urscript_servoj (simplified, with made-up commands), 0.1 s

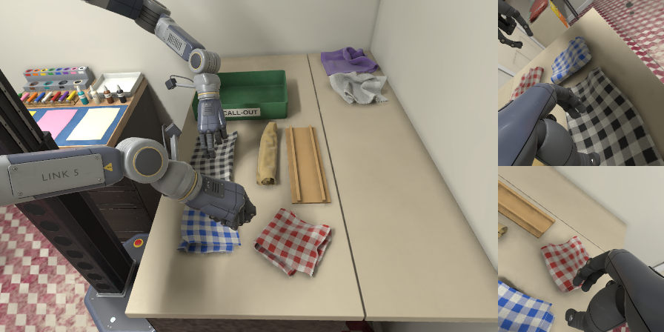R joints 65 75 -114 96 45 -38 53, 512 -251 127, -1 10 -99, 100 6 -1, 32, tips 15 23 125, 24 70 126, 6 70 125, -10 41 66, -22 40 59. L joints 47 52 -102 84 81 -48 -53, 424 54 58, 2 -2 -100, -10 100 -2, 58, tips 15 -10 125, 23 -83 125, 6 -83 125, -10 -40 66, -21 -39 59. Torso joints 808. Base. Camera 602 -631 641, -8 71 -70, 100 4 -7
right: servoj([1.1303, 1.3154, -1.9843, 1.6804, 0.7909, -0.6600, 0.9268])
right: rq_move(169)
right: set_thumb([0.015, 0.023, 0.125])
right: set_index([0.024, 0.070, 0.126])
right: set_middle([0.006, 0.070, 0.125])
right: set_ring([-0.010, 0.041, 0.066])
right: set_little([-0.022, 0.040, 0.059])
left: servoj([0.8161, 0.9012, -1.7860, 1.4715, 1.4189, -0.8457, -0.9179])
left: rq_move(101)
left: set_thumb([0.015, -0.010, 0.125])
left: set_index([0.023, -0.083, 0.125])
left: set_middle([0.006, -0.083, 0.125])
left: set_ring([-0.010, -0.040, 0.066])
left: set_little([-0.021, -0.039, 0.059])
set_torso([0.808])
set_base([0.000, 0.000, 0.0000])

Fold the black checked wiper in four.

right: rq_move(170)
right: set_thumb([0.015, 0.022, 0.124])
right: set_middle([0.006, 0.071, 0.126])
right: set_little([-0.021, 0.040, 0.059])
left: servoj([0.7858, 0.8818, -1.7782, 1.4344, 1.4313, -0.8392, -0.9529])
left: set_index([0.023, -0.084, 0.125])
left: set_ring([-0.010, -0.040, 0.065])
